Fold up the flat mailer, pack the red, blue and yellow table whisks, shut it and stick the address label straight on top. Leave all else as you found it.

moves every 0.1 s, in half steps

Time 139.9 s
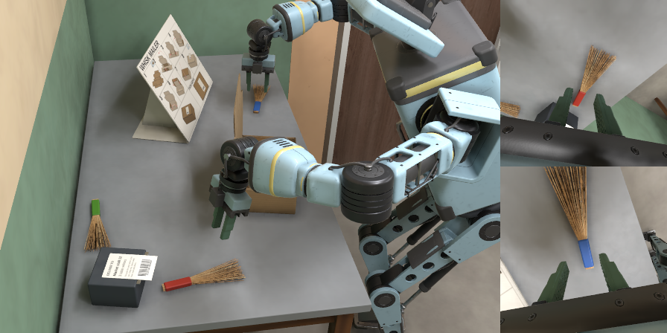C537 R510747696499600500599501489049e582676719 L484735497478597487549499413036e557669460

L421546453501510503500e471522528
L421546453499512502500
L418544453499512502500
L437534464
L469518481501504503500
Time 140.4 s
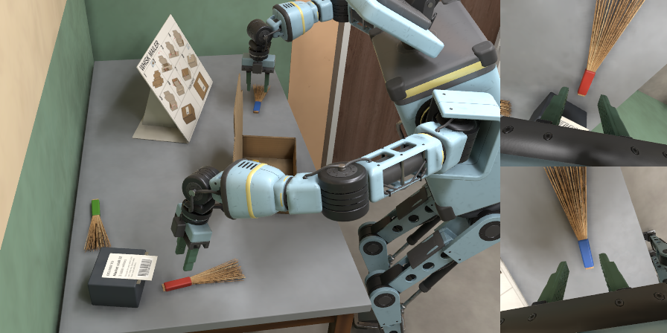C537 R510747696499600500599501489049e582676719 L464747485477597489541500409048e548676470

hold
hold
hold
hold
hold
R501500498
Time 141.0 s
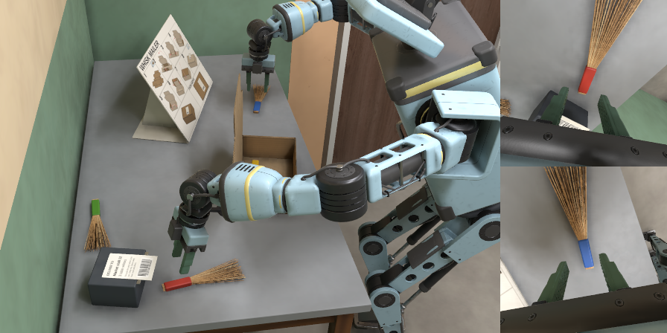C537 R510747696499600500599501489049e582676719 L463747485476596490540500409048e548677470

hold
hold
hold
L507538497500506500496
L514572497501512498494
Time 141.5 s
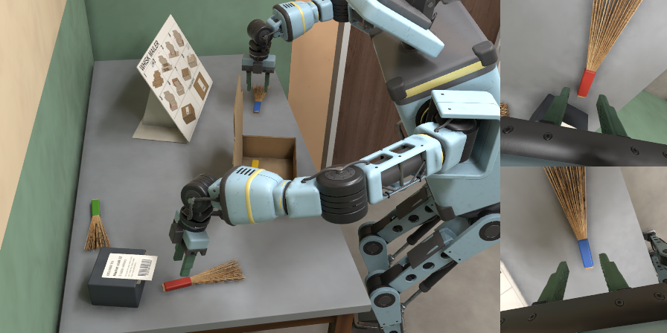C537 R511747696499600500599501489049e582676719 L464752485476597490538500407042e549678470

R500502500 L511574498501510498500
L503552499500504500496e497518508
L501534503
L502520501500500500494
L500510500
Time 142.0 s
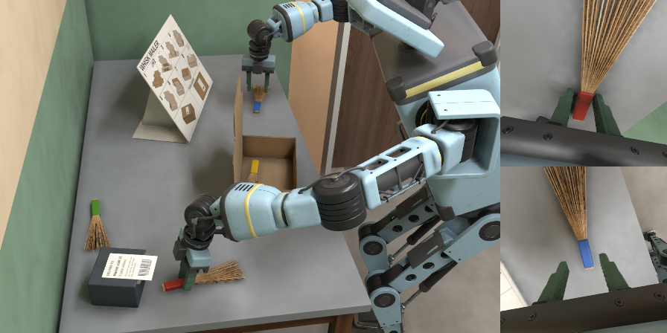C537 R511747696499600500599501489049e582676719 L465763484476597491535500406032e548684471

L500502500500500500494
hold
L500500500500500500494
hold
L500500500500500500494
hold
L500500500500500500494
hold
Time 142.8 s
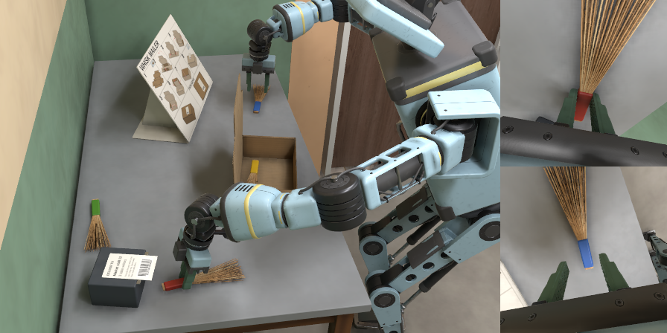C537 R511747696499600500599501489049e582676719 L465763484476597491535500406021e548684471

hold
L500448500
L500396500
L502370501e515434479
L513378506500496500500
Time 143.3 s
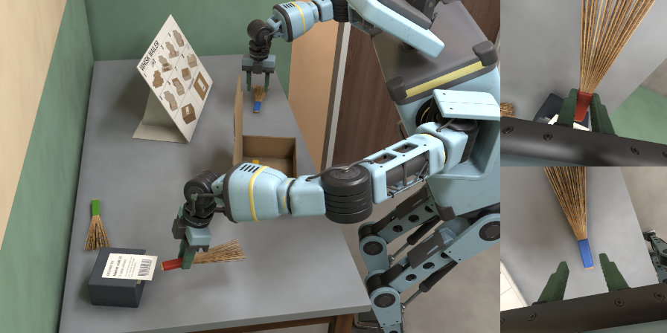C537 R511747696499600500599501489049e582676719 L466743485475597491535500406021e550676467

R500500500 L535392520500486500500
L564418537498476499500
L587452550498468499500
L602480561501462498500
L608498565501460498500e522486479
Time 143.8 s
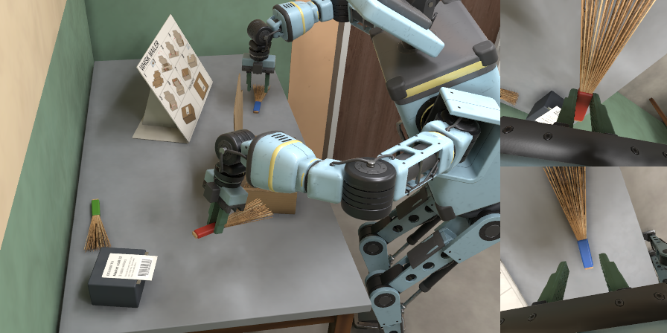C537 R511747696499600500599501489049e582676719 L486727497478596485558501419021e558666460

L606502569501460498500e508486491
L598502580499460497500e493490510
L583502591499460497500e471492528
L566504604501460498500e452490552
L551504616501460498500e439490570
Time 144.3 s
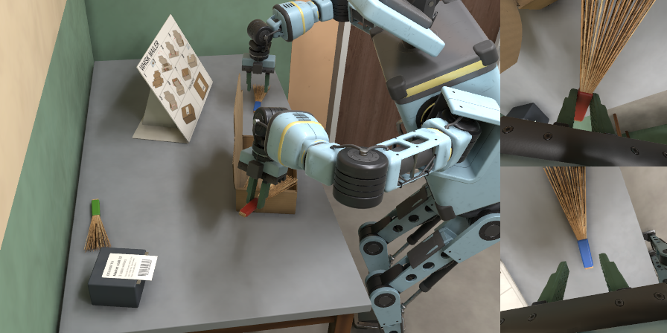C537 R511747696499600500599501489049e582675719 L508727520485597478584500445021e554663464

L541502621500460500500e432492587
L533500620500460500500e437494598
L531498621500460500500e444494602
L532500619501460498500e451498610
L533504620500460500500e459506608
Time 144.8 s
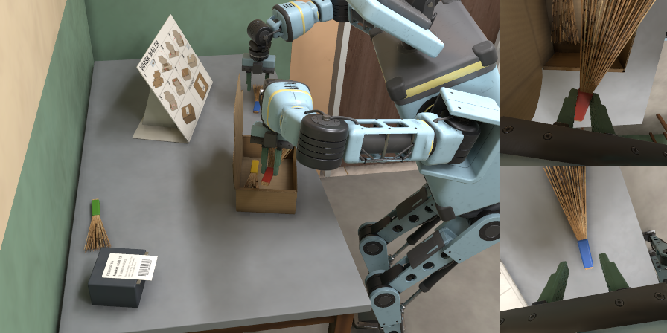C537 R511747696499600500599501489049e582676719 L517728553495596474598500479021e539661490

L531510617502462501500e468508609
L529540603502466501500
L522562581502472501500
L512550545
hold
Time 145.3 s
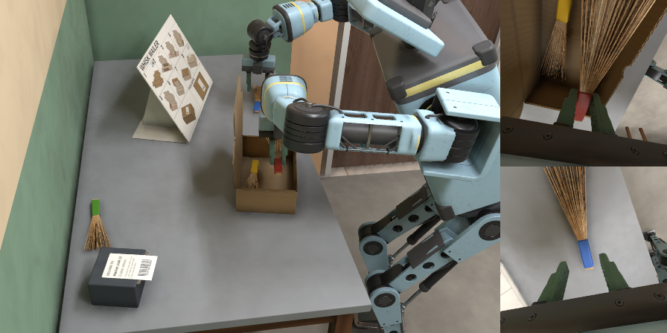C537 R511747696500600500599500489049e582675719 L523737573500596474600500502021e533668513

L500500500
L500500500501500498500
hold
L500500500
L503506499
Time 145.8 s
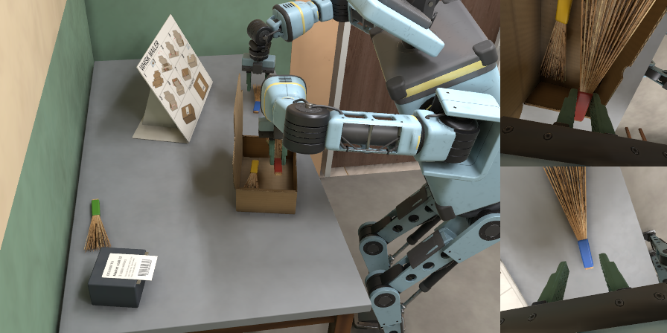C537 R511747696499600500599501489049e582675719 L523737573501597474600500502021e533668513

L510542500500498500500
L518580503500496500500
L518592503e498548510
L512584501e499540512
L507564500
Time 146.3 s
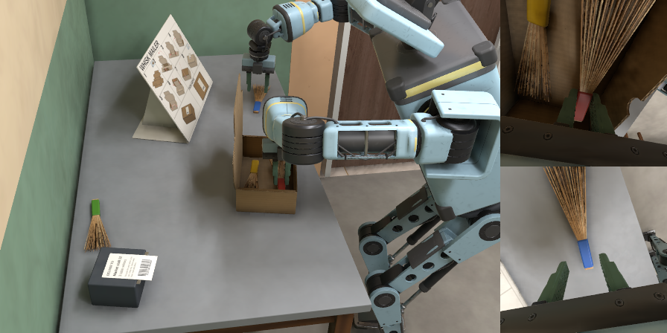C537 R511747696499600500599501489049e582676719 L527757574501596474600500504021e533678516

L504544501
L500526500
L500514500500500500511
hold
hold
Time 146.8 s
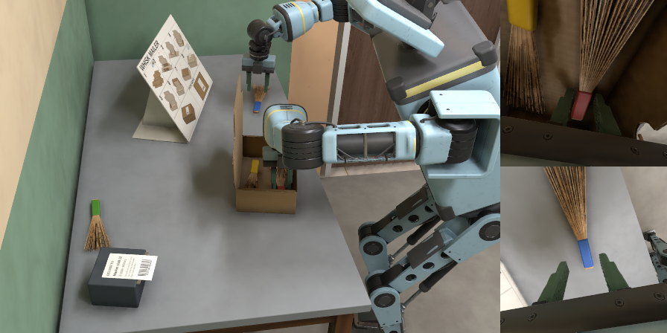C537 R511747696499600500599501489049e582676719 L527762574501597474600500504032e533682517

hold
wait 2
R502520504498500499497 L496448499
R503538507498500499495 L491396499
R504548508500500500500 L488372499e501424488
R504548508 L491384492500500500500e504428483
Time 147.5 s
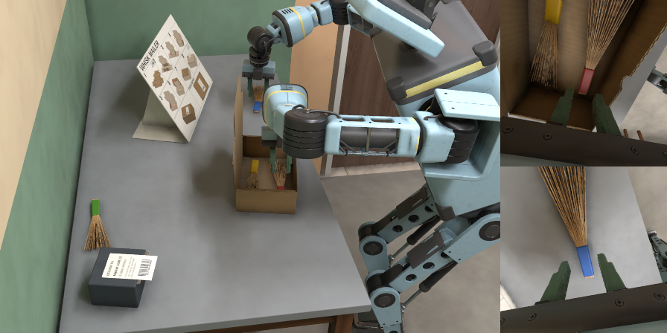C537 R511755697500600500599500489044e582678719 L525741574501597474600500504032e533672514

R504546505 L491426450504500501500
R502542501500500500494 L492474402510500500500
R498532499 L489496378514500500500
R498520499500500500494 L492498375514500500500e549500359
R500510500 L494498379514500500500e560500371
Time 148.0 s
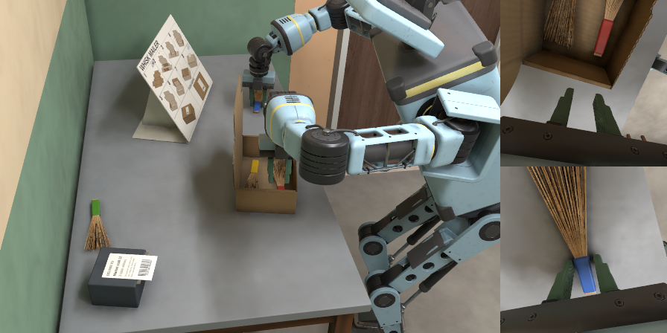C537 R511763698500600500599500489032e580681718 L522735547500599485600501504032e540666486

R500502500500500500494 L493498381513500499500e571502376
L491498379513500499500e581508383
R500500500502500501494e502498501 L492498378514500500500e590512395
L494498379514500500500e594516407
R500498500500500500494 L493496388512500501500e588510425
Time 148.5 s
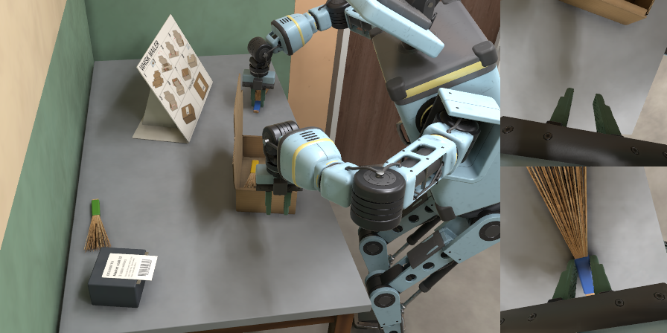C537 R511763698500600500599500489021e581681718 L520734514500600498600500503032e562669456

L496500429507498500500
R499498502500500500494 L497498476
R499502502
L499500502
hold
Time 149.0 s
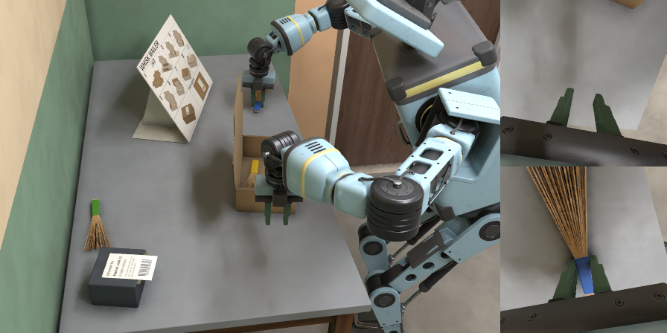C537 R511764698500600500599500489021e580681718 L520734508500600500600500504032e569670450

hold
R501498498
hold
hold
hold
R500448500
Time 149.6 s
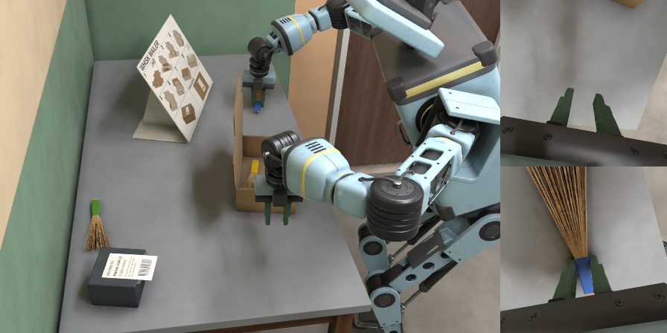C537 R512763698500600500599500489021e580681718 L520734508500600500600500504032e569670450

R500398500
R499374497
R502380490e513460506
R507394461
R516416431500498500500
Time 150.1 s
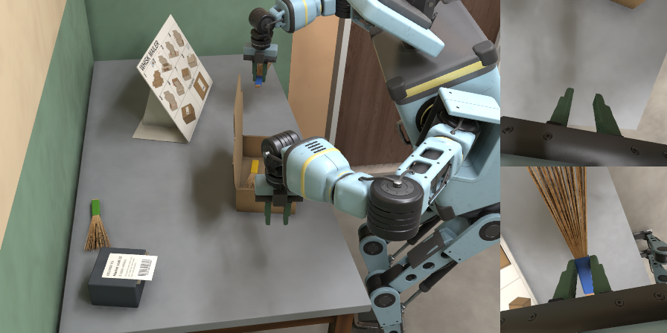C537 R512734694500600500599500489021e584672720 L520734508500600500600500504032e569669450

R523452404
R527480387498498499500
R527496380e460490477
R527500380498498499500e455488474
R527500380500496500500e450492467
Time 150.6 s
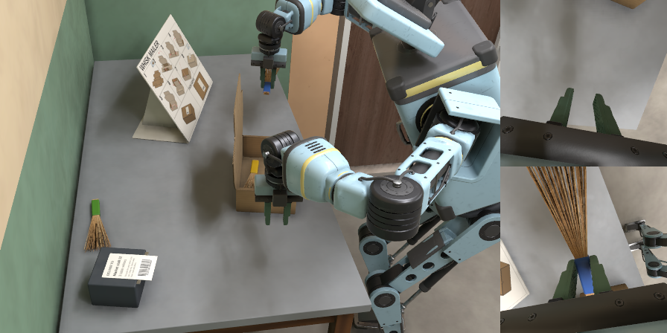C537 R519728665500600500600500491021e576669716 L520734508500600500600500504032e569670450

R530500380e442490457
R526498379
R521502378498498499500
R514504378
R504498379498498499500e429490417
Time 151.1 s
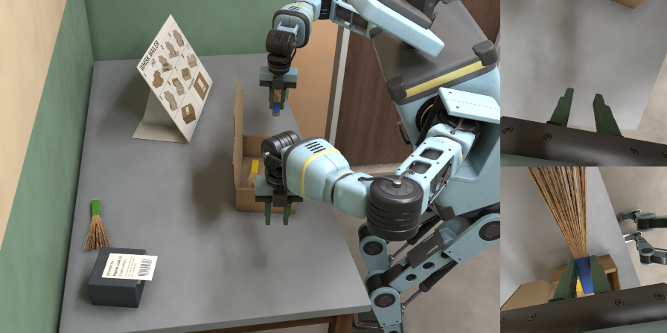C537 R524728632500600500600500493021e559667701 L520734508500600500600500504032e569669450

R495498377498496499500e431490406
R488500377e437494401
R487500379499498502500
R486500380499498502500
R484502379
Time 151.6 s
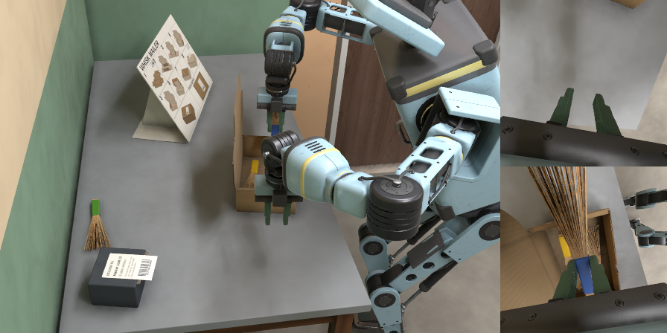C537 R521728600500600500600500495021e542666673 L520734508500600500600500504032e569669450

R486508380500498500500
R488528392
R489548410499498502500
R492538448499498502500
hold
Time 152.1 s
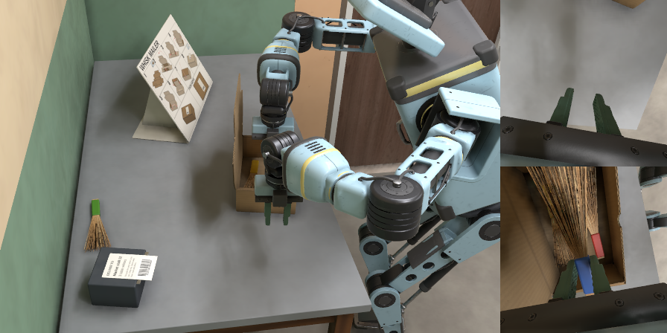C537 R518735574500600500600500497021e537672648 L520734508500600500600500504032e569669450

hold
hold
hold
hold
R499502502
hold
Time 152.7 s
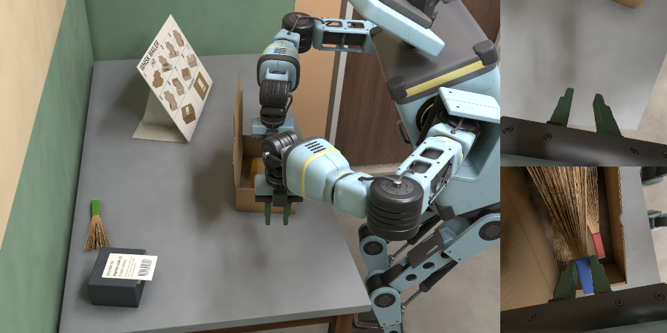C537 R518735575500600500600500497021e537672649 L520734508500600500600500504032e569669450

hold
hold
R495542507e499514502
R489584512
R493596510500502500500
